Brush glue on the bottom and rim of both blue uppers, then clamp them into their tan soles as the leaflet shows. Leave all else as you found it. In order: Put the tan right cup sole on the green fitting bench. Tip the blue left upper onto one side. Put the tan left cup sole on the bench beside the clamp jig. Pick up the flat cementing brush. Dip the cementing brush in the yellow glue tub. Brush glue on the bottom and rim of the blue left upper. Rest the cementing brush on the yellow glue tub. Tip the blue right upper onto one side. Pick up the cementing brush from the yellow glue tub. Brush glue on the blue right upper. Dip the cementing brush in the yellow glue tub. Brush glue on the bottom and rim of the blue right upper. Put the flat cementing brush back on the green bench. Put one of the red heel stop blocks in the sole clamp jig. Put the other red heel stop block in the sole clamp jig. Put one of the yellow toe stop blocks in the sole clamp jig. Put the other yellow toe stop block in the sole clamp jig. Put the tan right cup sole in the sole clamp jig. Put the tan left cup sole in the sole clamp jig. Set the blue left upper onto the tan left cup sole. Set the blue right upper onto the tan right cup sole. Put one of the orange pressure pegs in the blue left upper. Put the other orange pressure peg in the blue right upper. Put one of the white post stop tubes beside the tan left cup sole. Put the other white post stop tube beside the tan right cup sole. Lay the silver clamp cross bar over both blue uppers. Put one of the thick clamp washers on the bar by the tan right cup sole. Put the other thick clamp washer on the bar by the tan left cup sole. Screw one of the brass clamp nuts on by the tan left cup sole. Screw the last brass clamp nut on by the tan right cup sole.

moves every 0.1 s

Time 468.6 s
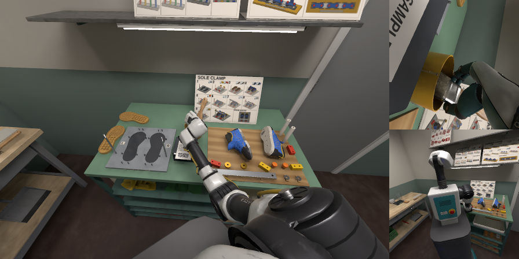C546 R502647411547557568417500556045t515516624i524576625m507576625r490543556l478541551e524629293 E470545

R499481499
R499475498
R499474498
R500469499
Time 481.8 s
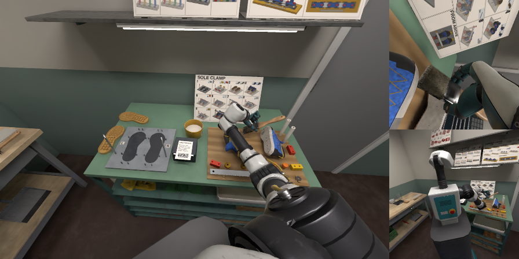C546 R582639392570569480528499596045t514516624i523576625m507576626r490543556l478541551e559618303 E470545

R492481471
R487489483t504531492i499484497
R485495492
R489499493
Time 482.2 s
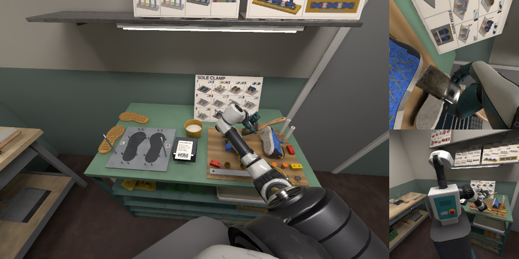C546 R577636387569569480528499596045t515516624i524576625m507576626r490543556l478541551e562620300 E470545

R496500490
R500501487
R501500486
R500500485
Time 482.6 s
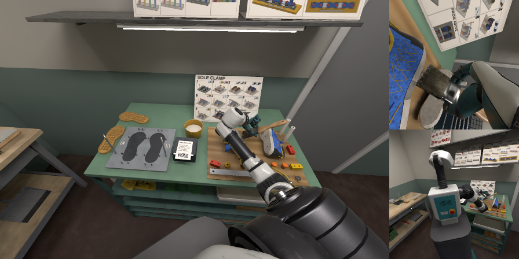C546 R577637382569569480528499596045t516516624i524576625m507576626r490543556l478541551e564621296 E470545

R500500486
R501499487
R503498490
R508497503
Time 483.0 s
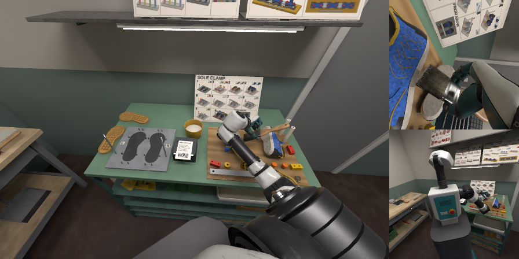C546 R578637377569569480528499596045t516516624i524576625m507576626r490543556l478541551e569621293 E470545

R510496517
R504495525
R494495523
R486496513
